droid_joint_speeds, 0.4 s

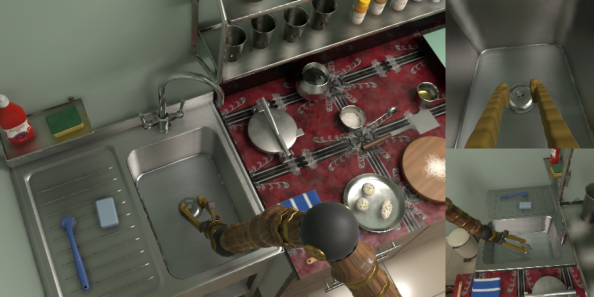R joints -32 42 119 -138 28 -18, 855 406 693, 69 6 -72, 8 -100 0, 45. Camera 211 693 2584, 39 -22 -90, -39 -92 6

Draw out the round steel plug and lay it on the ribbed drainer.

[0.01, 0.12, -0.06, -0.08, 0.04, 0.08, 0.74]
